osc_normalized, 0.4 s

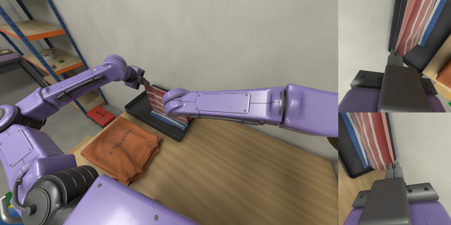R 527 125 1086, 80 12 -59, 60 -12 79, 6. L 566 343 1095, 69 -13 -71, -70 12 -70, 2. Base. Head 22 48. Camera 122 30 1445, 62 25 -74, 38 -93 0

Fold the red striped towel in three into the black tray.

[-0.081, 0.017, -0.066, 0.022, 0.126, 0.000, 0.90, -0.085, 0.015, -0.073, 0.016, 0.103, -0.011, 1.00, 0.000, 0.000, 0.000, 0.000, 0.000]
